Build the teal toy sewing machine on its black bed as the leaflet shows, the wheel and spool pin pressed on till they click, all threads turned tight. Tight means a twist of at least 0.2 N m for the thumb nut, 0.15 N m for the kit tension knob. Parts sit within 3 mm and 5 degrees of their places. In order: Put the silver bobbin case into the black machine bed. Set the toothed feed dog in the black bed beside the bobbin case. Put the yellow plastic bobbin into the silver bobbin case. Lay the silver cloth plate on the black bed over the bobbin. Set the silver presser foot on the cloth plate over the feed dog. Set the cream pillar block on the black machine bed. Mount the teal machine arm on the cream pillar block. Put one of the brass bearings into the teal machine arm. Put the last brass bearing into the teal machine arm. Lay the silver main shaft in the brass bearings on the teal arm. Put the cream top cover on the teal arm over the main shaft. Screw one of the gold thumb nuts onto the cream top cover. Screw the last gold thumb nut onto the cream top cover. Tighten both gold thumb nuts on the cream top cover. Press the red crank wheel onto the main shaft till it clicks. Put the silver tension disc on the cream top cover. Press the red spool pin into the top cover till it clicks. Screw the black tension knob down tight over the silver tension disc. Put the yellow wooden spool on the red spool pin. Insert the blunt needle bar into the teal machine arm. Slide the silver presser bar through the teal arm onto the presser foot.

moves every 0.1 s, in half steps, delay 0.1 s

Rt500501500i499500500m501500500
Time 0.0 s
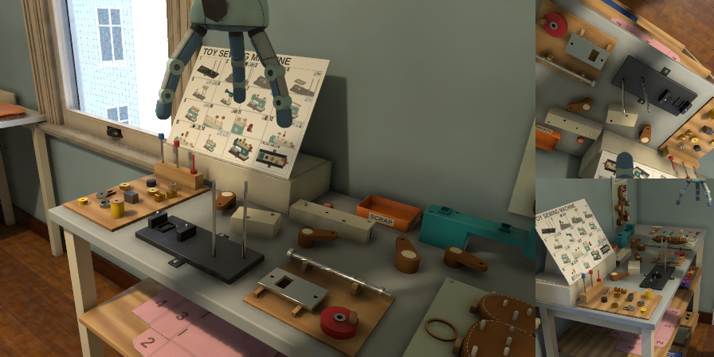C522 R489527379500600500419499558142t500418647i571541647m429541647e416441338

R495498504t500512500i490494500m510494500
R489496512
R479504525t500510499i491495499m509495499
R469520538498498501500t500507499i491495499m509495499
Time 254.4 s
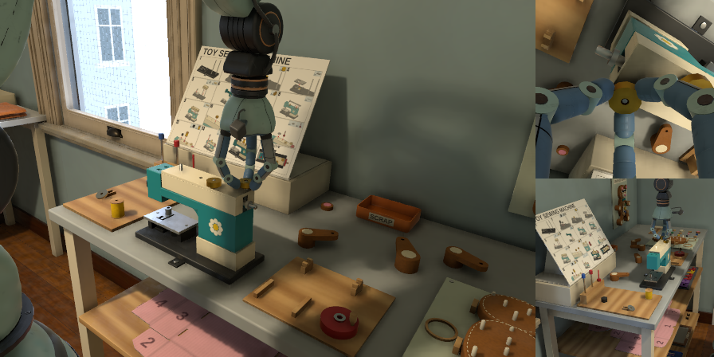C522 R494568417499600501444499583020t500482645i515509645m484508645e453447365

R499498498501608502500
R499498498498610501500
R500498500498612501500
R500498500500610503500
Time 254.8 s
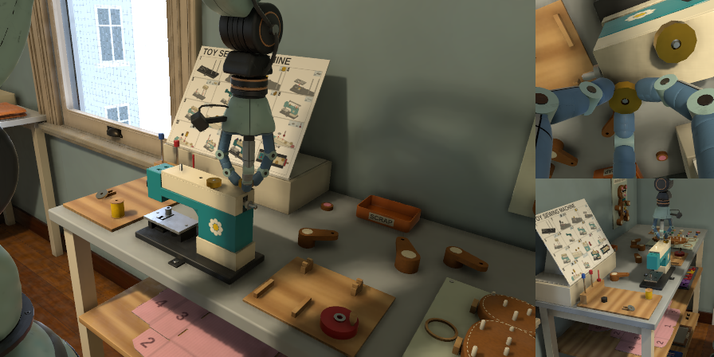C522 R494568417499600501512499599020t500482645i515509645m485508645e453447365

R499498498501610502500
R498498501500610500500
R498498501498610501500
R498498501500612503500
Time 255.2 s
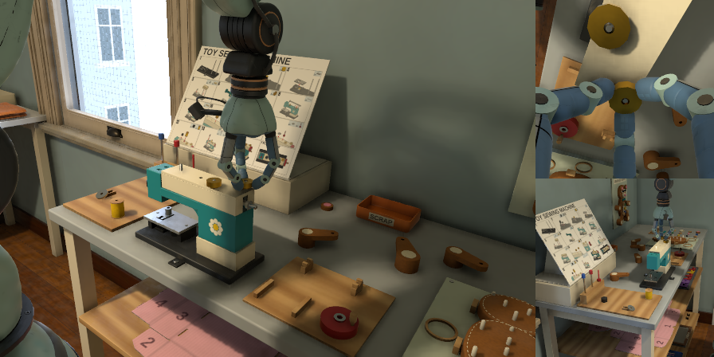C522 R494568417499600501581500559020t500482645i515509645m485508645e454447365

R500498500501610502500
R500498500500610500500i476487484m524488485
R498498501498612501500
R498498501498610501500
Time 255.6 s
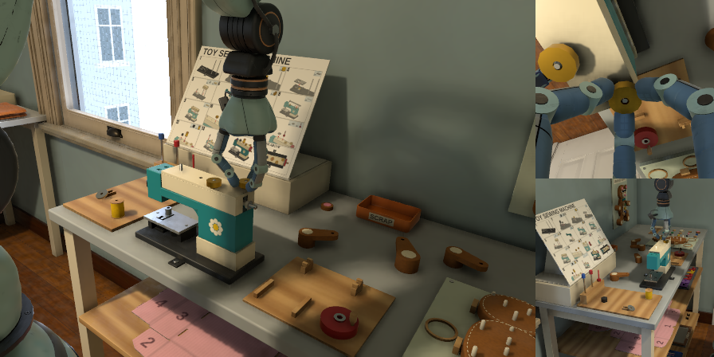C522 R494568417499600501598501480019t500482645i516509645m485509645e454447365

R500498500500610500500
R500498500500610500500
R500498500501610502500
R500498500500608503500
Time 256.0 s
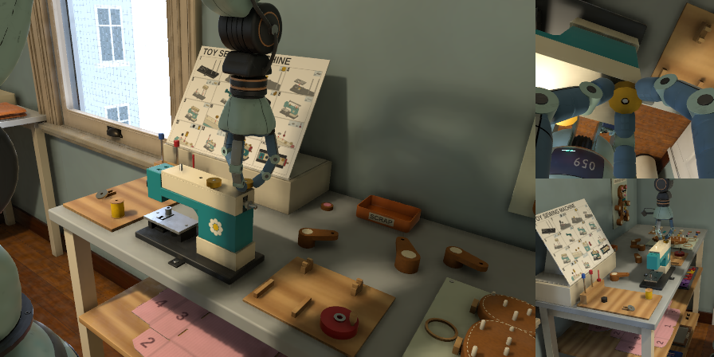C522 R493568417499600501552501415019t500482645i516509645m485509645e453447365

R500498500498612501500
R500498500498612501500
R500498500500602500500
R500498500500562500500
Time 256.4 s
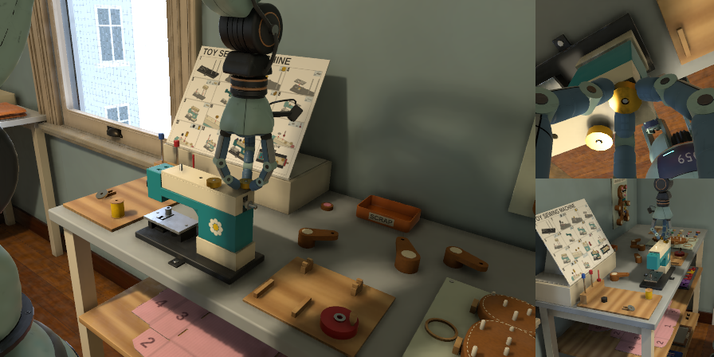C522 R493568417499600501472501404019t500482645i516509645m485509645e453447365

R500498500500522500500
Rt500511494i482491489m517492490
Rt500511495i482491490m516493491
hold
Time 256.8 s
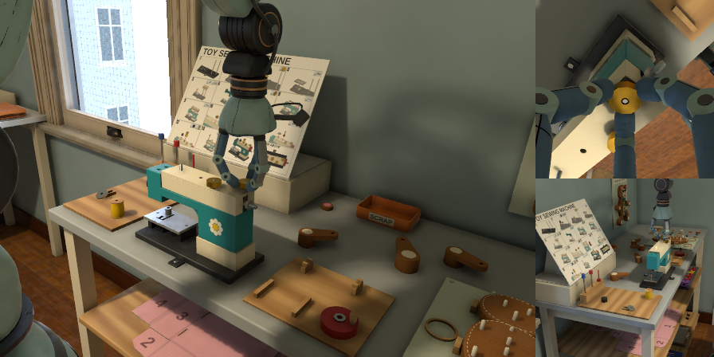C522 R493568417499600501455501411020t500482646i516509645m485509645e453447365

hold
R502496499
hold
Rt500513494i481490489m518492490
Rt500515493i479489487m520490488
Rt500517491i476488484m523489486
Ri475487483m524488485
Rt500509496i487493493m513494494
R500496500500498500500t500499500i500500501m500500501
R500494500500472500500t500498500i502501500m498501500
R500494500500430500500t500496500i503502500m497502500
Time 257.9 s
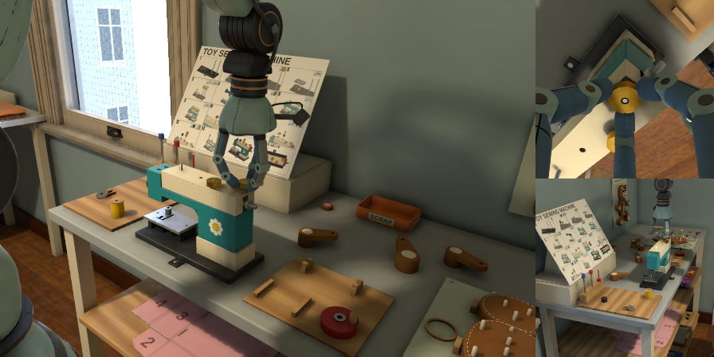C522 R494567417499600501463501407024t500480646i517510646m482510647e453447365

R500494500502400499500t500496500i503501499m498502499
R500494500502390499500t500497500
R499496498500390500500i502501500m498501500
R500498500499388498500t500498500i502501500m498501500
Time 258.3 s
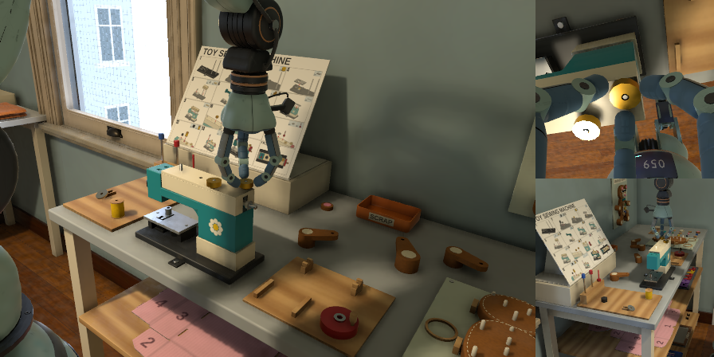C522 R493566417499600501539502408030t500476646i520511645m480511646e453447364

R500500500502388499500t500498501i502501501m498501501
R500500500502388499500i502501501m498501501
R502500499502388499500
R500500500500388500500
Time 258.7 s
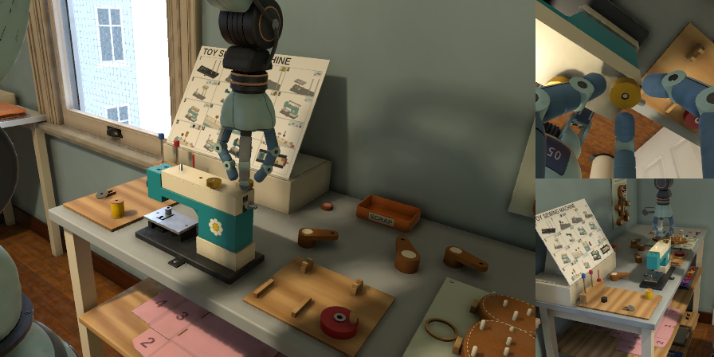C522 R494566417499600501594501467034t500474647i522512646m478513647e453447364

R500500500500388500500
R500500500502392499500
R500500500502392499500
R500500500500388497500
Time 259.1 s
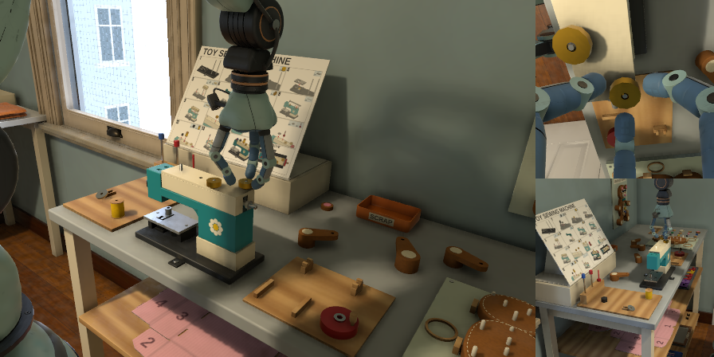C522 R494566417499600501588501548035t500474647i522513646m478513647e453447364

R500500500500390497500
R500500500500390500500
R500500500500388500500
R500500500502388499500
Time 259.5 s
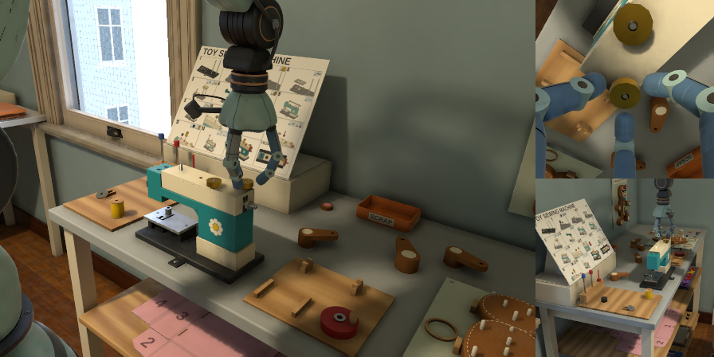C522 R494566417499600501525499597035t500474647i522513646m478513647e453447364

R500500500502388499500
R500500500500388497500
R500500500500390497500
R500500500500390500500
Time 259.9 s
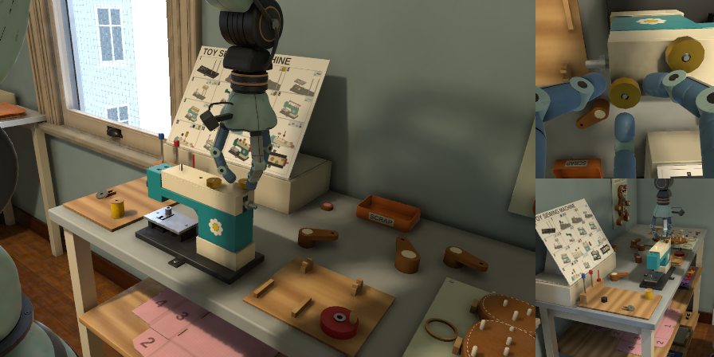C522 R494566417499600501446498584035t500474647i522513646m478513647e453447364

R500500500500388500500
R500500500502388499500
R500502500500386497500
R500504500500388497500
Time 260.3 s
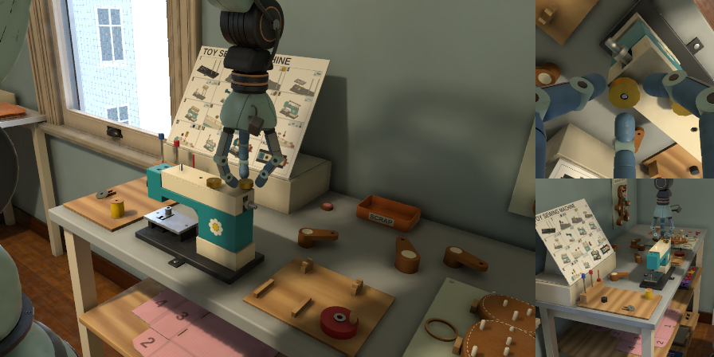C522 R494566417499600501401499516035t500474647i522513646m478513647e453447364

R500506500502388499500
R500506500502390499500
R500504500500412500500
R500502500500456500500
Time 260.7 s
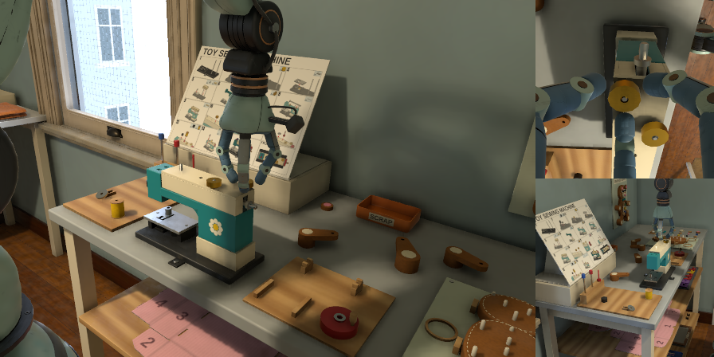C522 R494567417499600501418499443035t500474647i522513646m478513647e453447365

R500500500
hold
hold
Rt500505500i496498500m505497500
hold
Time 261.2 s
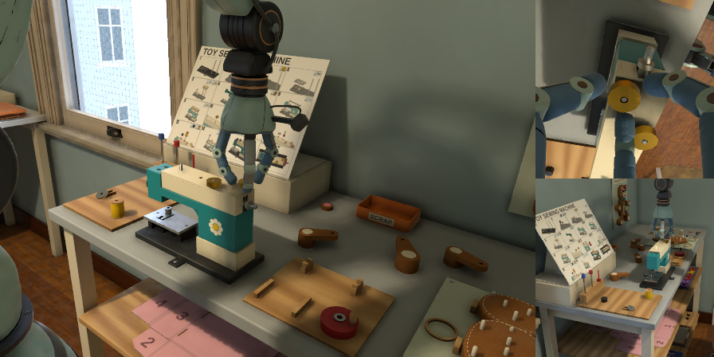C522 R494567417499600501421500439035t500475647i522513646m478513647e453447365

R500502500t500505500i496498500m505497500
Rt500502500i498499500m501499500
Rt500506498i493496497m508496497
Rt500512495i485491493m516491492
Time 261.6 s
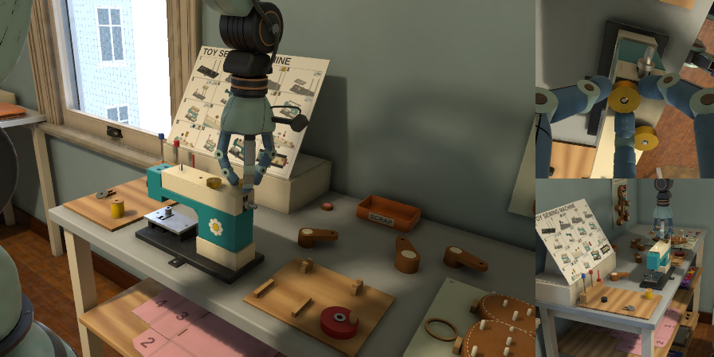C522 R494567417499600501421500439022t500481646i517510646m484509647e453447365

Rt500515492i481489489m520489488
Ri483490490m518489489
Rt500514494i485490491m517490490
Rt500514494i484489491m517489490
R500498500500504500500t500515492i483488489m519488488
R500498500500508500500
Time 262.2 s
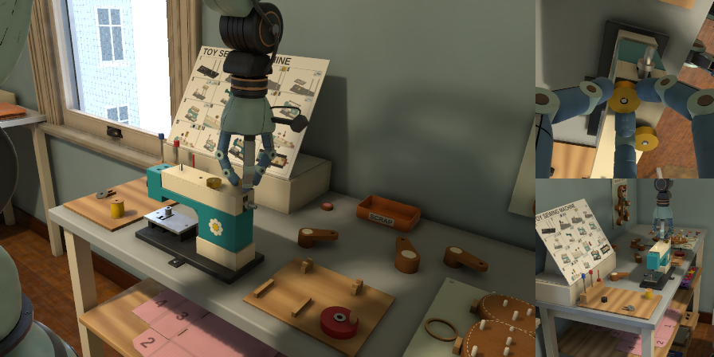C522 R493568417499600501420500440020t500482646i515509646m485509646e453447365

R501498502500534500500t500515493i483489490
R500498500500574500500t500515492i482489489
R500498500500600500500t500517492i480488488m519486487
R500498500498608501500t500519491i478487486m521484485
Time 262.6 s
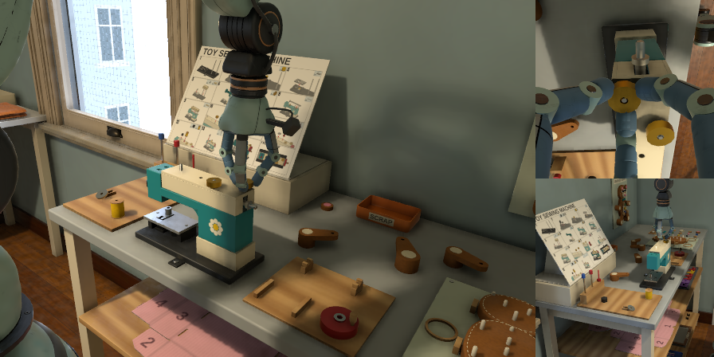C522 R493568417499600501400499493020t500482646i516509645m486510646e453447365

R500498500498612501500t500519490i477487485m522484484
R500498500498612501500
R500498500500610503500t500518490i479487486m521485485
R500498500501612502500
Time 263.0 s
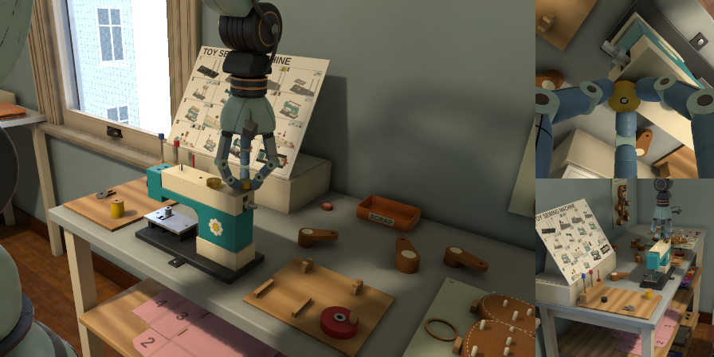C522 R494568417499600501421498561019t500482646i515509645m486509646e454447365

R500498500500610500500t500517491i480488487m520485486
R500498500498612501500
R499498498500610503500t500518490i478487486m521484485
R499498498500612503500
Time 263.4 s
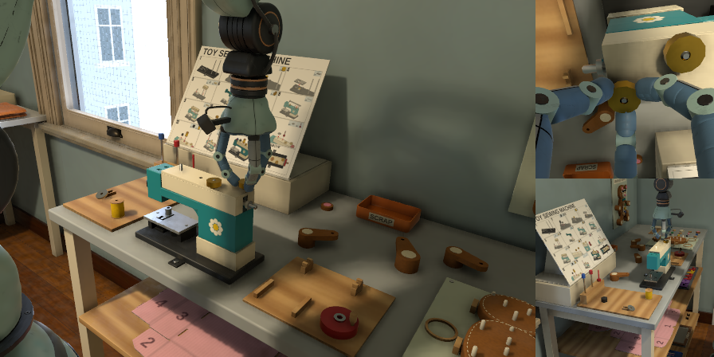C522 R494568417499600501492499600019t500482646i515509645m486509646e453447365

R499498498498610501500
R499498498498610501500
R499498498500610500500t500519490i477486485m522483484
R499498498501610502500
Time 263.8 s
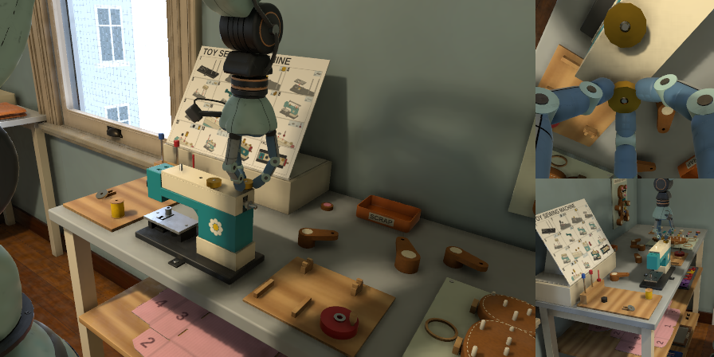C522 R494568417499600501567500574019t500482646i515509645m486509646e453447365

R497498500500612503500
R498496501500612503500m522482484
R498496501498612501500
R497498500500610500500
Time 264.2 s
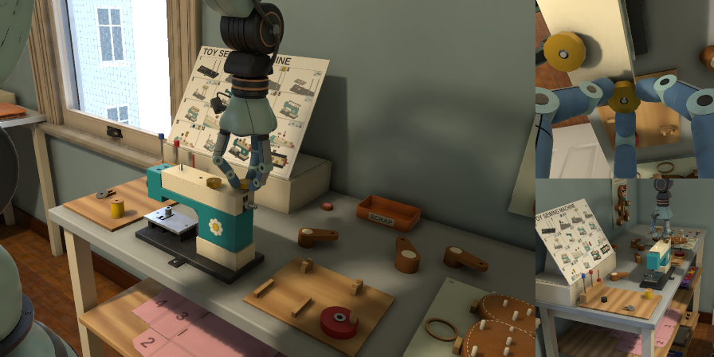C522 R494568417499600501600501500019t500482646i515509645m485509646e454447365

R497498500500610500500
R498496501501612502500i479486485m521483484
R498496501500610503500
R498496501498612501500
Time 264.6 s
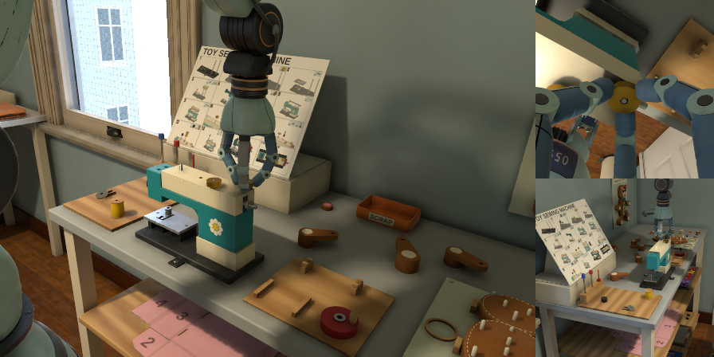C522 R494568417499600501568502427019t500482646i515509645m485509646e454447365

R498496501500612500500
R498496501500612500500
R498496501500610500500
R500496503500610500500
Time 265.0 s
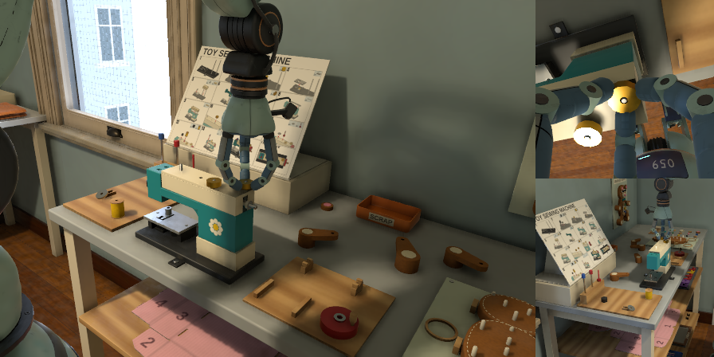C522 R493568417499600501481501402019t500482646i515509645m486509646e453447365

R500496503501586502500
R501496502501542502500
hold
hold
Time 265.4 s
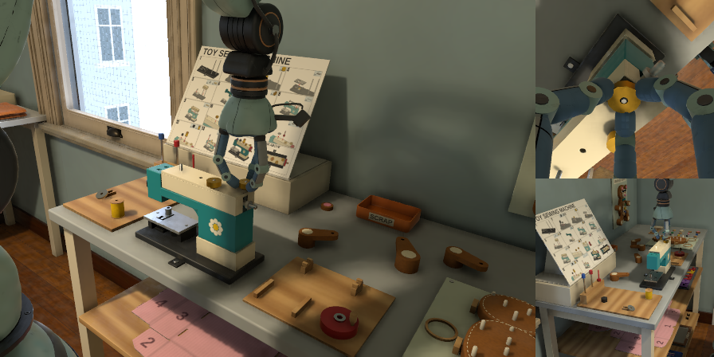C522 R493568417499600501454500411019t500482646i515509645m486509646e454447365

R501496502500498500500t500515493i483489490m517487489
R501496502500488500500t500505498i494496497m506495497
R501494502502450499500t500499500i501500500m499500500
R500492500502410499500t500497500i503501500m498502500
R498492501500392497500t500495500i504501500m497502500
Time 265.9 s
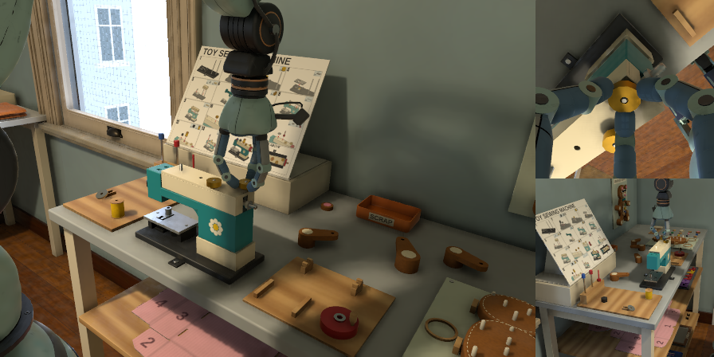C522 R494567417499600501478501402023t500480646i517511646m483510647e453447365

R500494500500386497500t500494500i505502500m495503500
R500496500500384500500t500496500m495503500
R500498500500384500500
R500500500502388499500m498501500
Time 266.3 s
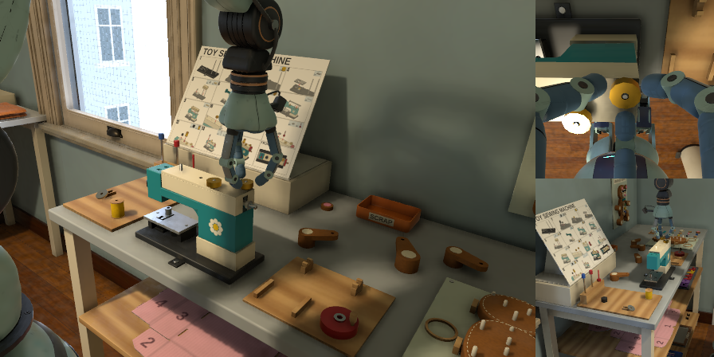C522 R494566417499600501558502419034t500474646i522512646m479513646e453447364

R500500500502386499500
R500500500499386498500
R500502500499384498500
R500502500502386499500
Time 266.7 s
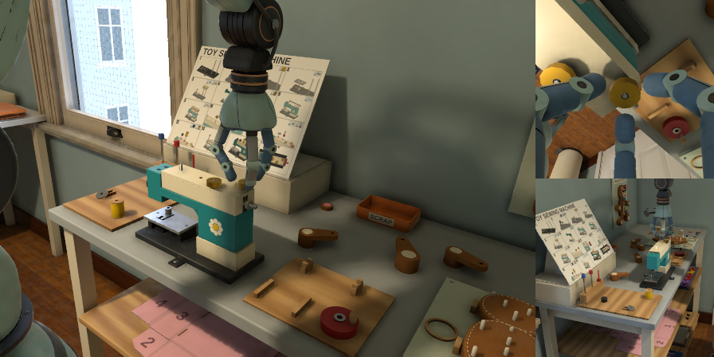C522 R494566417499600501600501491036t500474646i522513646m477513647e453447364

R500500500502388499500
R500498500500388500500
R500500500500386500500
R500500500502386499500
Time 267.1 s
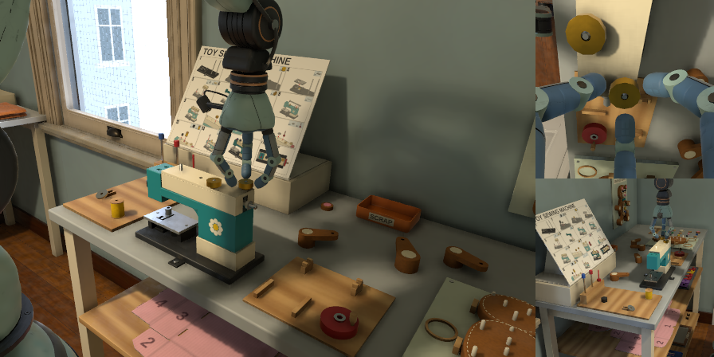C522 R493566417499600501573500569036t500474646i522513646m477513647e453447364

R500500500502388499500
R500500500500386497500
R500500500500386497500
R500500500500388500500
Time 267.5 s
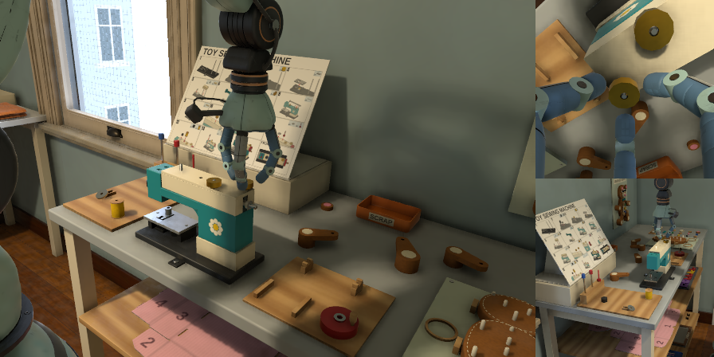C522 R494566417499600501497499600036t500474646i522513646m477513647e453447364

R500500500500388500500
R500500500500386497500
R500500500500386497500
R500502500502386499500
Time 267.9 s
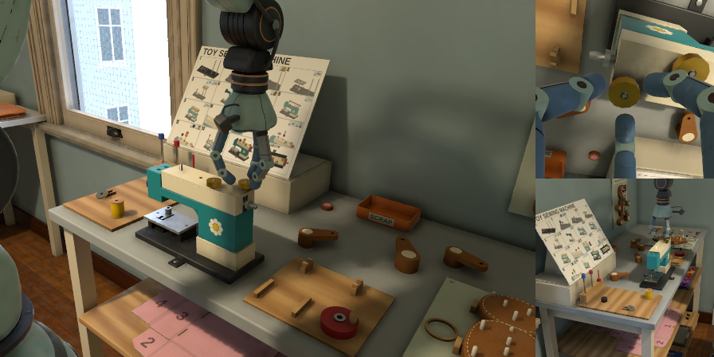C522 R494566417499600501423499564036t500474646i522513646m477513647e453447364

R500504500500388500500
R500506500499388498500
R500506500502394499500
R500504500502434499500
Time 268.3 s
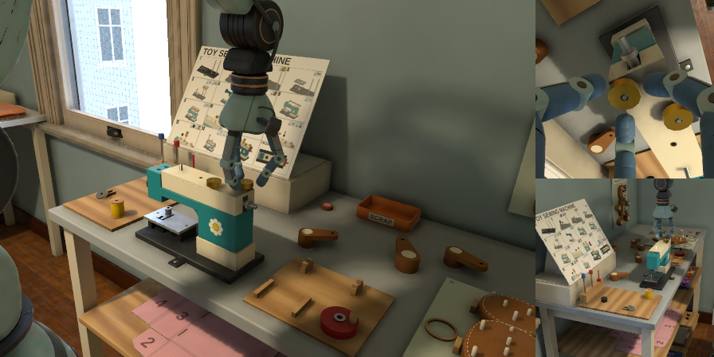C522 R494567417499600501401499486036t500474646i522513646m477513647e453447365

R500500500500476500500
R500500500500496500500
hold
Rt500504500i497498500m504497500
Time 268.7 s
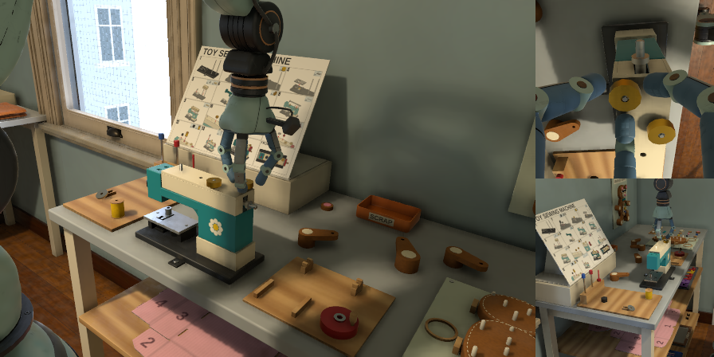C522 R494567417499600501406499466036t500474646i522513646m477513647e453447365

hold
R500502500t500504500i497498500m504497500
Rt500504500i496498500m504497500
R500502500t500504500m504498500
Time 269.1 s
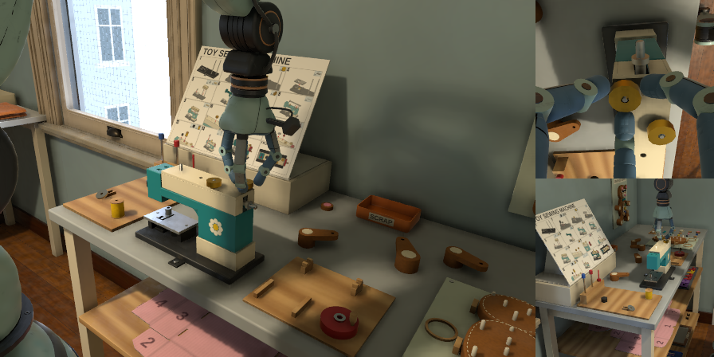C522 R494568417499600501406499466027t500479646i519511646m481511647e453447365

R500502500t500504500i496498500
R500502500500502500500t500503499i495498498m506497497
R499502498500506500500t500511495i486492492m516491491
R499502498500518500500t500518490i477487485m524486484
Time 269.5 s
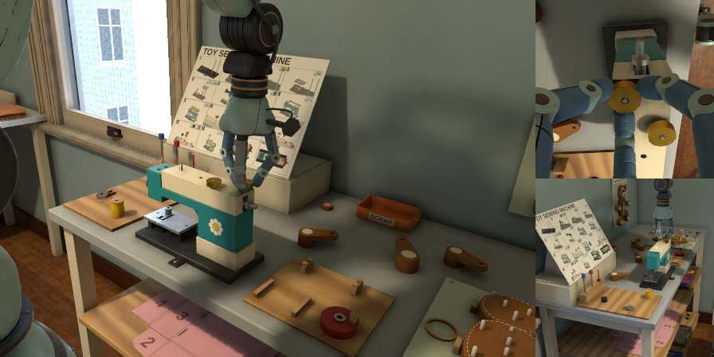C522 R493568417499600501405499468021t500482646i516509646m484509646e454447365

R500500500500556500500t500519489i476486484m525485483
R500500500498594501500i477487485
R500500500498612501500t500517491i480488487m521486486
R500500500498616501500t500519490i478487485m523484484
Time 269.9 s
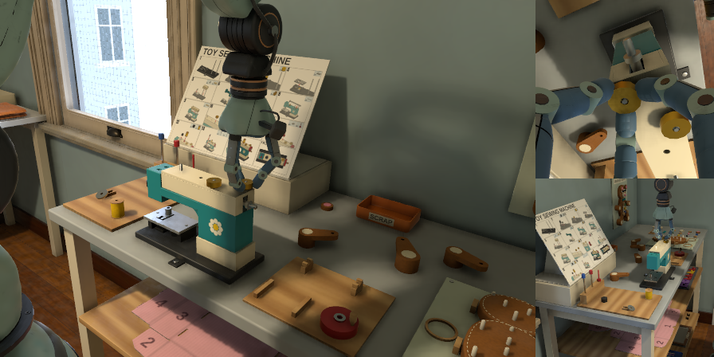C522 R494568417499600501404499527019t500482645i515509645m485510646e454448365

R499498498501616502500
R499498498501616502500
R499500498498618501500m523484484
R500500500498616501500
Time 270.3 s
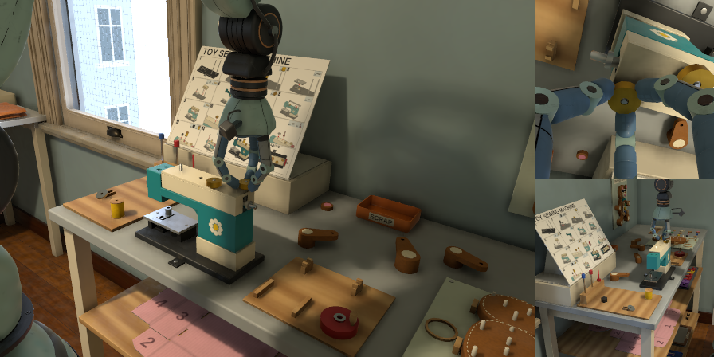C522 R494568417499600501448498586019t500482645i515509645m485509646e454447365

R500498500500616503500
R499498498500616503500
R499500498500614503500
R499498498498618501500
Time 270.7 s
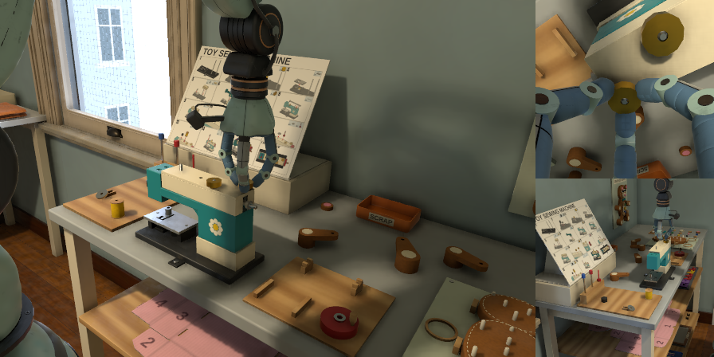C522 R494568417499600501543500591019t500482645i515509645m485509646e454448365

R499498498498614501500
R497498500500618500500i479485486m522483484
R497498500500616500500
R498498501501616502500
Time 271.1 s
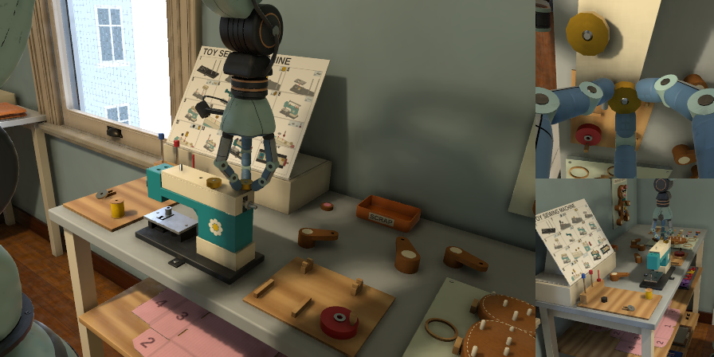C522 R494568417499600501593500537019t500482645i515509645m485509646e454447365

R498498501501616502500
R498498501500608503500
R498498501500566500500i477487485m521482484
R500498503500524500500
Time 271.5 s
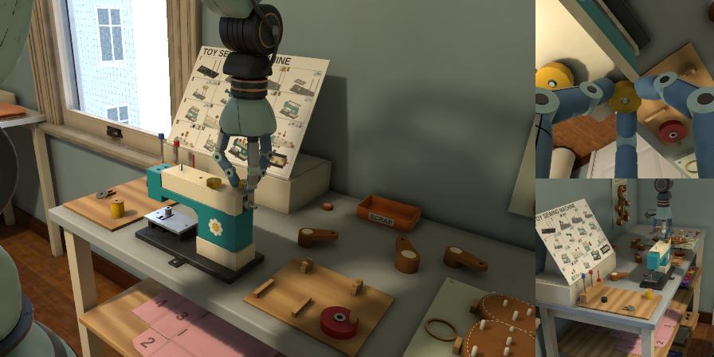C522 R494568416499600501592502460020t500482645i518507645m486510645e454447365

R500498503500506500500i474490485m519481485
Ri473490484m520485486
hold
Rt500522487i469487479m525487482
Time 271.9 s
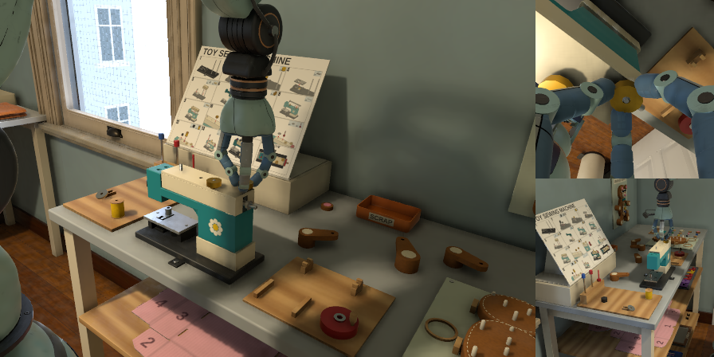C522 R493568416499600501589501455019t500483645i518507646m485505645e454447365

R504498502502506499500t500528481i463482470m533483473
R506498500500516500500t500529481i462482469m534483472
R506498500500524500500t500529480i461482467
R506498500500528500500m534483472
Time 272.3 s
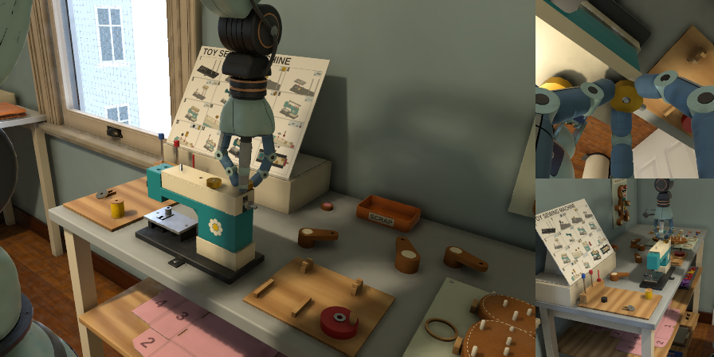C522 R493568416499600500585501448018t500483645i518507645m486505644e454448365

R506498501500532500500
R506498501500532500500t500530480
R507498499502532499500i459483466
R507498499502530499500
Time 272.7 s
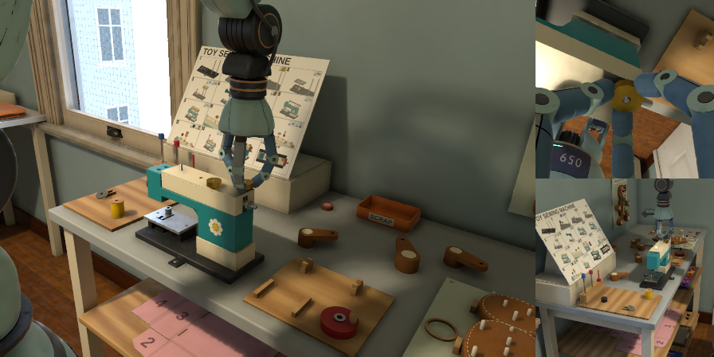C522 R493568416499600501572501430018t500483645i519506645m487506644e454447365

R507498499500520500500i459484467m533483472
hold
hold
Rt501529480i459485467m532483473
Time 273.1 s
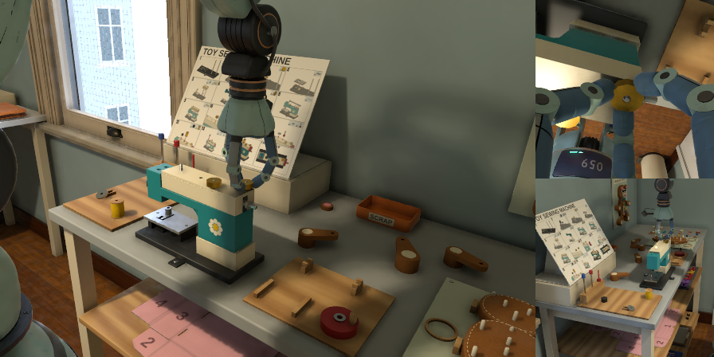C522 R493568416499600501563501423018t500483645i519506645m487506644e454447365

hold
R507498499500508500500
R507498499500518500500t501530480i458485466m533484473
R507498499500522500500
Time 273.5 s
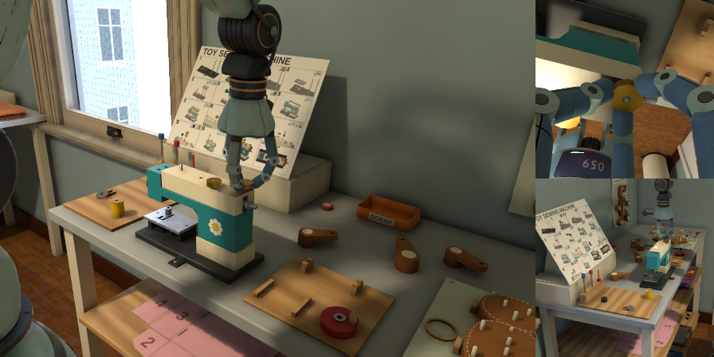C522 R493568416499600501560501420018t500483645i519506645m487506644e454447365

R507498499500522500500
R509498498500522500500
R507498496500522500500
R507498496502514499500
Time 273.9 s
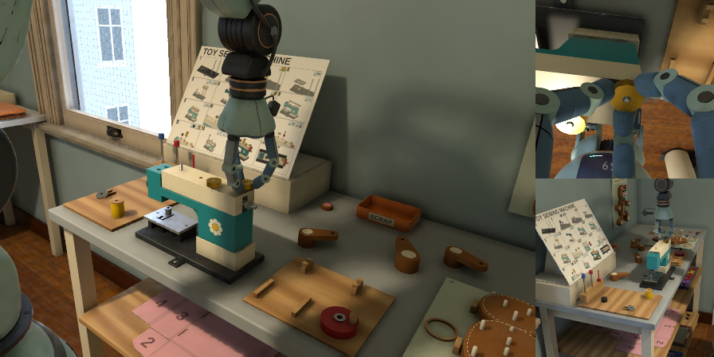C522 R493568416499600501546501411018t500483645i519506645m487506644e454447365

Rt501529480i457487466m532483474
R509498498500502500500t501529480
Rt501529480m532482474
Rt501529480
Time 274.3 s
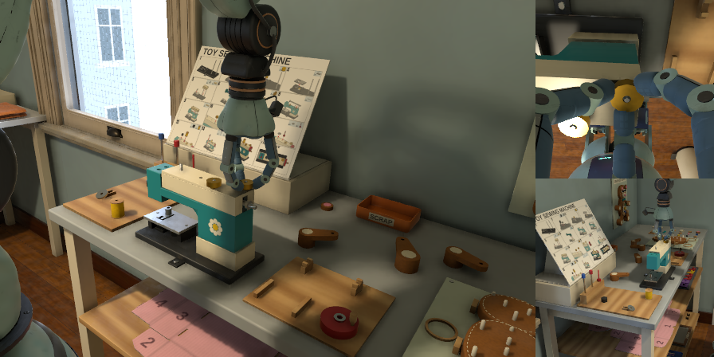C522 R493568416499600501543501410018t500483645i519506645m487507644e454447365

Rt501529480m532482473
R507498496500510500500t502529480
R507498496500520500500t502529480i457488465
R507498496500522500500t502529480i456488465
